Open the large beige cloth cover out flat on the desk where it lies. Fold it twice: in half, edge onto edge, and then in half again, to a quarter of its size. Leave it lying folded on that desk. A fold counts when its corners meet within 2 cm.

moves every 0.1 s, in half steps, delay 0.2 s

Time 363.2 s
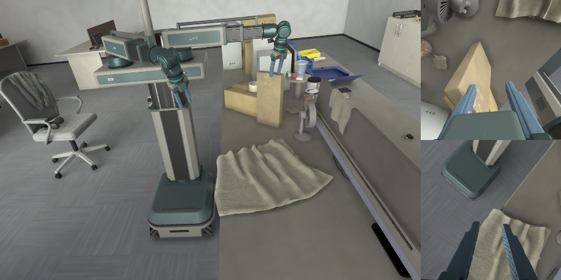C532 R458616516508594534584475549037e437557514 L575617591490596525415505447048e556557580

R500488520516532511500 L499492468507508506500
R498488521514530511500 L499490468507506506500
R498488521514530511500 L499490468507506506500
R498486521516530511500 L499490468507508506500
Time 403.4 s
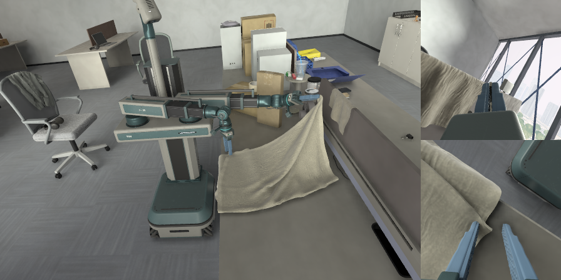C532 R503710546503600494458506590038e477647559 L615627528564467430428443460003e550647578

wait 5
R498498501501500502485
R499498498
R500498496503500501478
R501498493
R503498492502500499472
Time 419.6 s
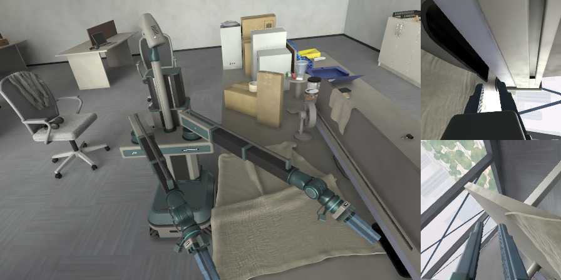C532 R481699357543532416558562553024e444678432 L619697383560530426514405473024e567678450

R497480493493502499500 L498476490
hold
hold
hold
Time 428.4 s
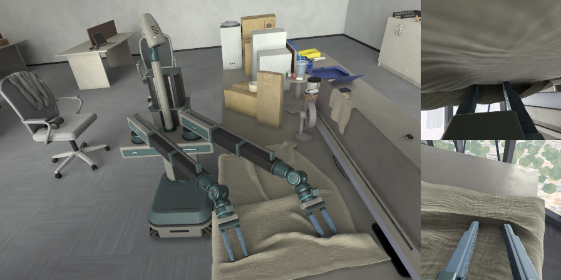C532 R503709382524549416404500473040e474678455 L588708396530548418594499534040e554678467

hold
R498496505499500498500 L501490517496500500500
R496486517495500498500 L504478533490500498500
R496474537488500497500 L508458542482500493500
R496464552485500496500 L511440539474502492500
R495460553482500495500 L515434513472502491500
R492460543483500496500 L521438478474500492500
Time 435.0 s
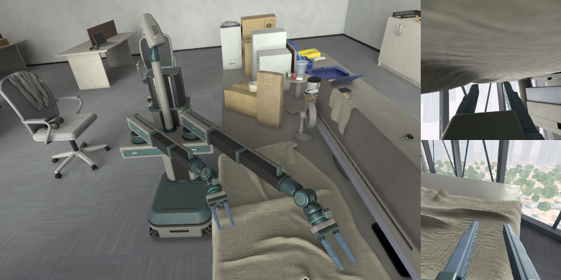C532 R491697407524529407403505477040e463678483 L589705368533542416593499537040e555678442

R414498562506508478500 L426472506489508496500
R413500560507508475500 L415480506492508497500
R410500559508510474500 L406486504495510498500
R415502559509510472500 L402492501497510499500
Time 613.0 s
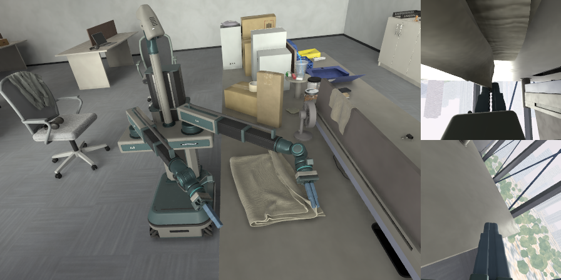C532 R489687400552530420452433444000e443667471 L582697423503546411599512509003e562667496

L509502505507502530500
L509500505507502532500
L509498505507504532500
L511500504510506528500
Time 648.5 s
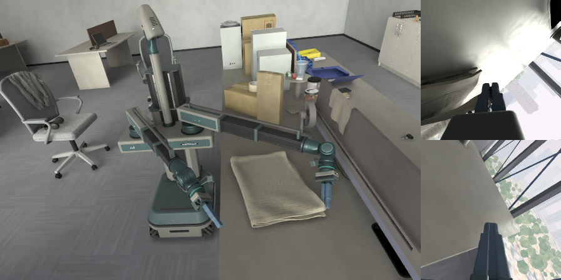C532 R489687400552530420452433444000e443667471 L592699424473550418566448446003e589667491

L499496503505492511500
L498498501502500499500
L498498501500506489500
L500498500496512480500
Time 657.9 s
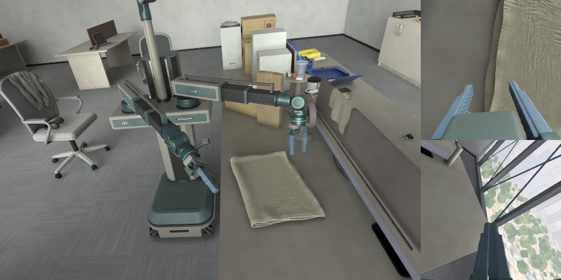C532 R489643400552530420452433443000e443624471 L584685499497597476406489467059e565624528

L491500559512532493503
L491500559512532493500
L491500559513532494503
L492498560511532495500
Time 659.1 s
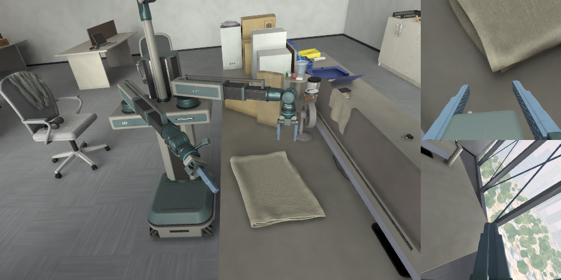C532 R489643400552530420452433443000e443624471 L580687532500600499404500528071e558624545

hold
L479496498500500500496
L456496495503500501485
L431496493503498503500
L415496491503498503474
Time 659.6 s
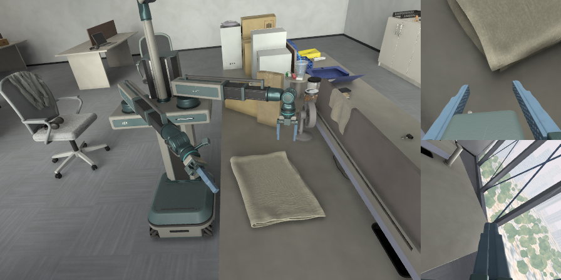C532 R489643400552530420452433443000e443624471 L579687532500600500404500529071e556624544

L408496490503498503500
L408496490504498505489
L408496490504498505500
L407496488504498505489
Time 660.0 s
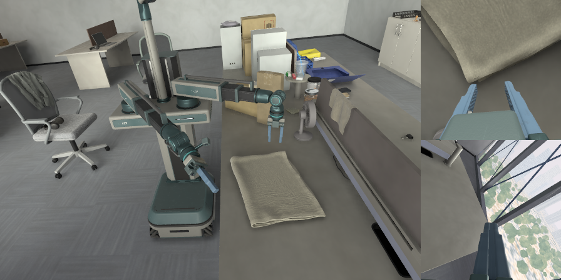C532 R489643400552530420452433444000e443624471 L564687530498600503404497528045e542624542

L407496488503498503500
L407496488502498504489
L406496491502498505500
L408496490504498505495
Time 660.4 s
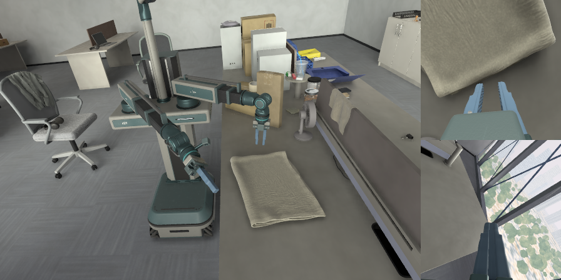C532 R489643400552530420452433443000e443624471 L542686527495600506404494527024e525624539

L416496489503498503500
L426496491503498503495
L441496495502498504500
L457496497
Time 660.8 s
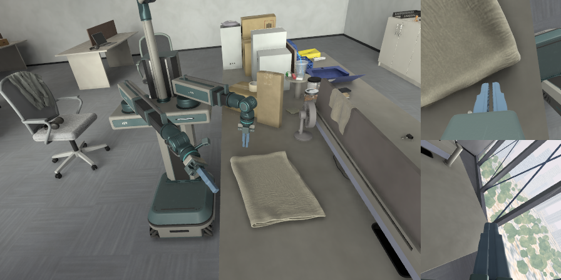C532 R489643400552530420452433444000e444624471 L525686525493599509404491525005e510624537

L478496499501500502500
L491496500
hold
hold
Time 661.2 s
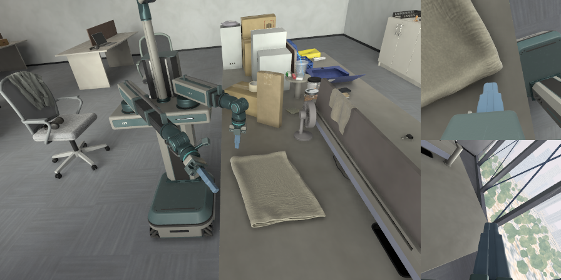C532 R489643400552530420452433443000e444624471 L513686523491599510404489524000e503624536

L499498503
R497506503e501510502 L499506503e503510501
R497522503e501526502 L499522503e501526502
R498538501e502538499 L498538501e500538500
R498548501e502544499 L498550501e499544503
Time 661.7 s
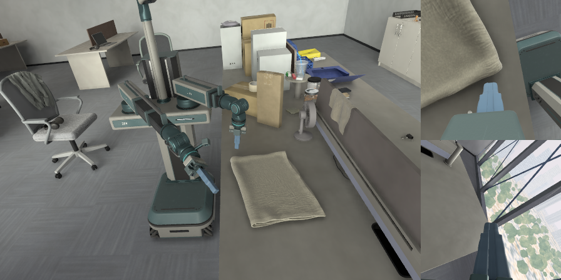C532 R489644400552530420452433443000e443624471 L513687523491599510404488524000e503624536

R499552503e502544499 L498554501e497544503
R499550503e502544499 L499554503e499544503
R498544501e502544499 L499550503e500544500
R498530501e499542503 L498538501e503542497
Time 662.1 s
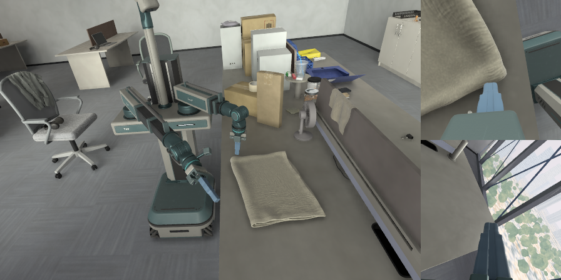C532 R489655400552532421453433443000e444634471 L513697523491599510404489524000e503634536

R497512503 L498520501
hold
hold
R498496501
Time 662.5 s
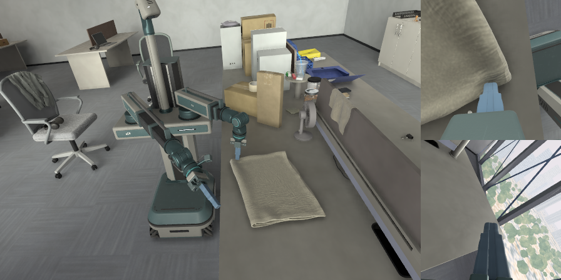C532 R489661400552530420452433444000e443642471 L513704523491599510404488524000e503642536

hold
hold
L496496502
L493496503
L487496501
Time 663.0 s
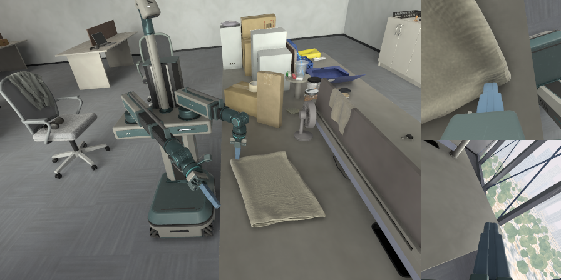C532 R489661400552530420452433443000e443641471 L513704523491599510404488524000e503641536

L483496501
L482496499
L485496500
L487496501
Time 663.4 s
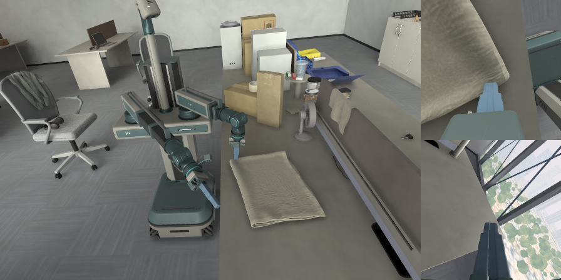C532 R489661400552530420452433443000e443641471 L511704523491599511404488524000e501641536

L489496500
hold
hold
hold
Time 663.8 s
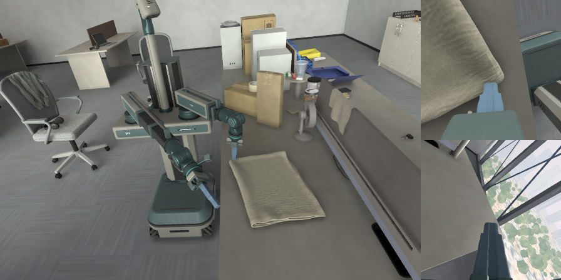C532 R489661400552530420452433443000e443641471 L509704523491599511404488524000e499641536

L501494502501504508500
L501492502505510515510
L503488501507514521506
L501482502508518527507
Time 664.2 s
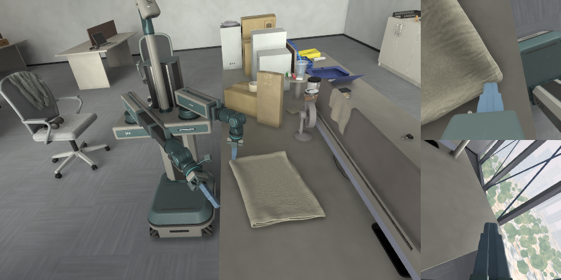C532 R489661400552530420452433443000e443641471 L509703523487598512405484526000e500641536

L503480503506520528500
L505478502505522526510
L506480504500526524500
L508484503494528520513
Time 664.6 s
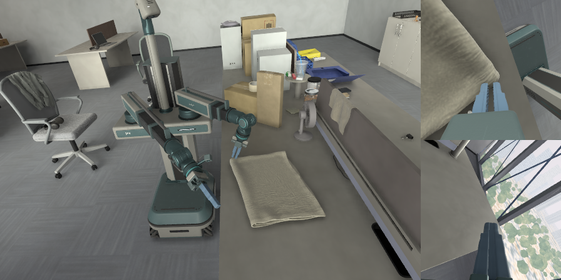C532 R489661400552530420452433443000e443641471 L509701523472594518412467536007e510641531

L509490505489528514500
L511496504485530511506
L511498504484530507500
L511498504484530507506
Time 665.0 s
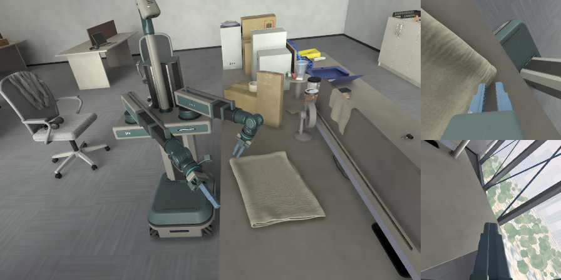C532 R489661400552530420452433443000e443641471 L512698523462590521429457556020e518641528

L511498504484530507500
L512498503484532507506
L511498504483532505500
L511500504482530504503
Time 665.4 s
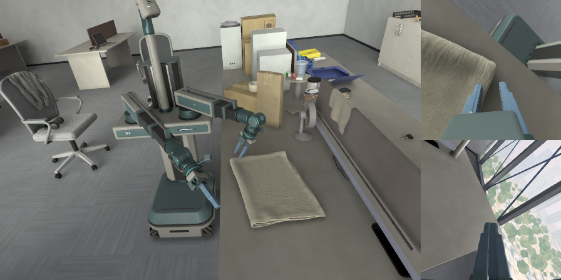C532 R489661400552530420452433443000e443641471 L514698524462590519445461574027e520641530

L508504503482528499500
L508508503482528493500
L503512503481526487500
L502512504481524482500
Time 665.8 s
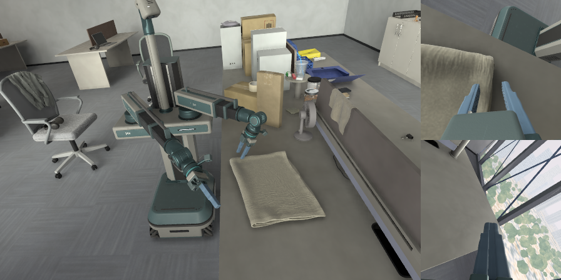C532 R489661400552530420452433443000e443641471 L517699524464592515467472590036e521641532

L501512502482522479500
L501508502485518480500
L501504502488514483500
L501502502493510488500
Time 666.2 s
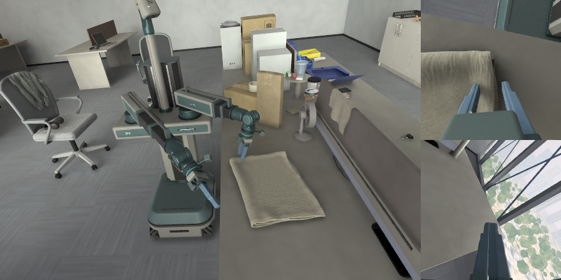C532 R489661400552530420452433443000e443641471 L518702524477597509480486597036e514641537

L499500503497506493500
L498498501
hold
hold
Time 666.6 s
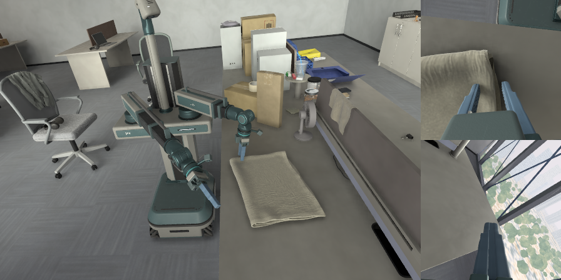C532 R489661400552530420452433443000e443641471 L518704524487599505487494599036e509641540

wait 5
R499498503 L497500503
R499506503e501510502 L497508503e499510503
R499512503e500516500 L498512501e500516500
R498510501e500512500 L498510501e500512500
L498502501
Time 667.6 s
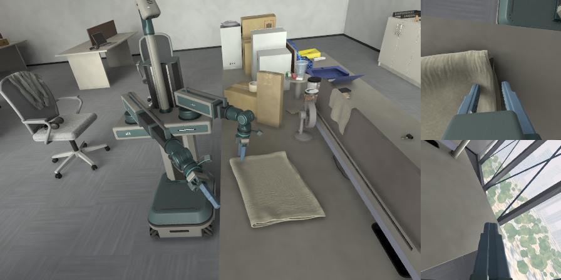C532 R489662400552530420452433444000e444642471 L518705524487599505487494599036e509642540

hold
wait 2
L498496501500500500489
hold
hold
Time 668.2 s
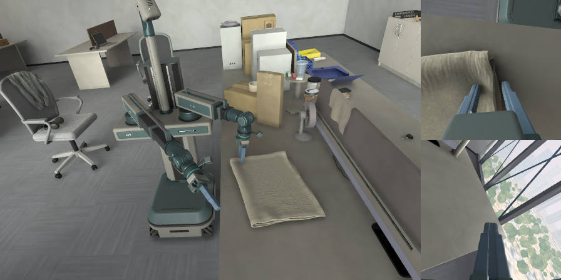C532 R489663400552530420452433443000e444644471 L518706524487599505487494599036e509644540

hold
L499496503499500498487
hold
L499496503500500500500
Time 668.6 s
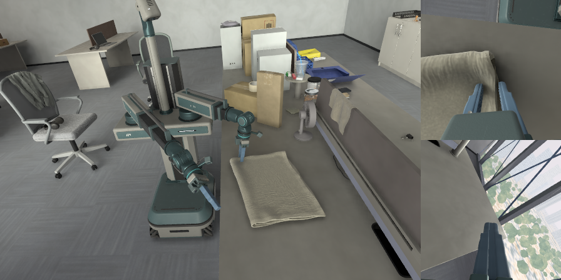C532 R489663400552530420452433443000e444644471 L518706524487599505487494599018e509644540

hold
L499496503500500500494
L497496503500500500494
hold
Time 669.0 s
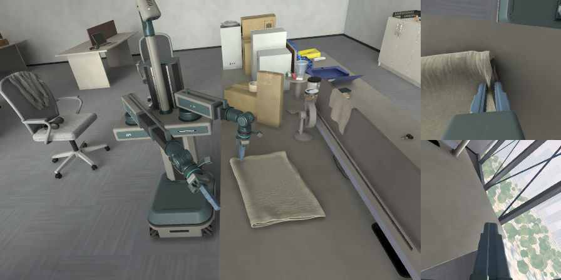C532 R489663400552530420452433443000e444644471 L518706524487599504487494599006e509644540

L498496501
hold
L498496501500500500490
hold
hold
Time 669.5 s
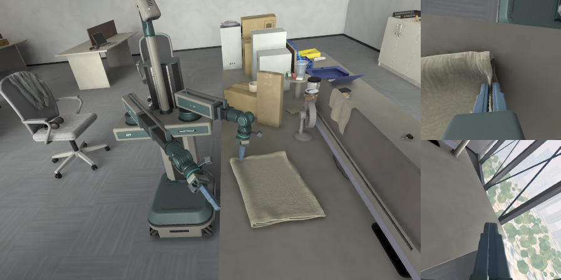C532 R489663400552530420452433443000e444644471 L518706524487599505487494599004e509644540

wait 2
L496496502499500503500
L495494502501500506500
L493492503504500509500
L491490504505500511500
L488490503504500514500
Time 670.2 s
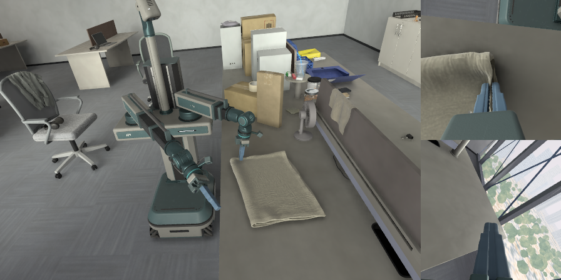C532 R489663400552530420452433443000e444644471 L517706524484599505487493599004e510644540

L485490505503500512500
L485490505504500509500
L485492505503500507500
L488492503502500505500
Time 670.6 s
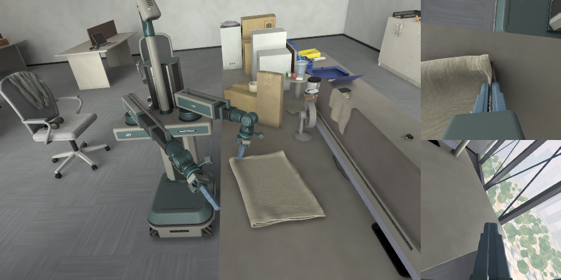C532 R489663400552530420452433443000e444644471 L515705525476597507488489599004e513644538

L490494502
L493494503501500502500
hold
L499496503
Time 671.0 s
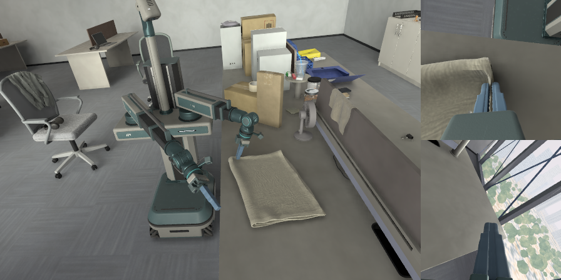C532 R489663400552530420452433443000e444644471 L513704525472596509488487598004e513644537

hold
L498496501499500498500
L499500503498500495500
L499502503498500490500
L499502503497500488500
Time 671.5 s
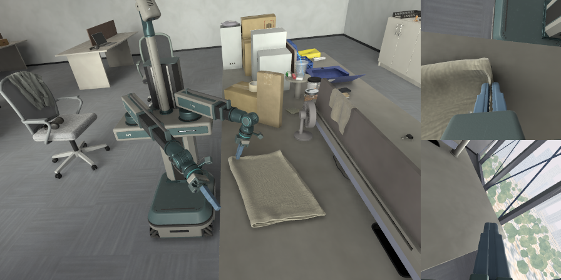C532 R489663400552530420452433443000e444644471 L513704525472595509488487598004e513644537

L499502503495500489510
L499500503497500493506
hold
hold
